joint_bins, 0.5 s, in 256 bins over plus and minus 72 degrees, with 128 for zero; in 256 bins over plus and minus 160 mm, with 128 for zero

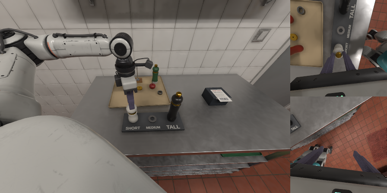R joints -21 126 41 98 -55 98 -150, 396 -351 324, 0 0 -100, 0 -100 0, 128. L joints 116 69 -107 125 102 -91 -163, 358 292 155, 0 0 -100, -60 -80 0, 35. Torso joints 389. Base. Head 36 43. Camera 137 48 504, 59 43 -68, 59 -81 0

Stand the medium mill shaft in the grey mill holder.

128 128 128 128 128 128 128 255 136 126 131 122 137 121 127 70 129 128 128 128 128 128
